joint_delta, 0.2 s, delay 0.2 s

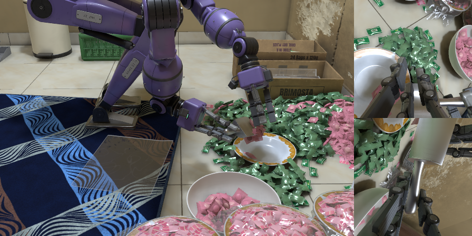R joints 47 59 -85 79 -50 -91 52, 442 -454 173, 86 -45 -23, 32 15 93, 19. L joints 82 -12 -40 38 22 -36 29, 561 -391 185, 21 -57 -80, -44 -78 44, 13. Torso joints 18. Camera 276 -1444 745, 0 88 -47, 100 0 0

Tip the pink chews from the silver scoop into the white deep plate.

R500500500499499499502481 L505495503485503514497500
